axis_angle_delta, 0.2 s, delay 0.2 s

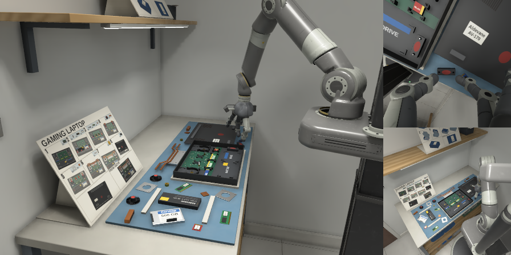R 483 -252 70, 1 1 -100, 65 -76 0, 39, tips 0 -32 176, 30 125 157, 0 30 178, -30 122 159. Base. Camera 40 1160 593, 43 -84 -32, -89 -46 2

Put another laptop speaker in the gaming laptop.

position: 0.0 -0.3 -1.2; rotation: -0.01 0.10 1.00 2.3; gripper: 3.9; thumb: 0.0 0.0 0.0; index: 0.0 0.0 0.0; middle: 0.0 -0.1 0.0; ring: 0.0 0.3 -0.3
base: 0.0 0.0 0.0
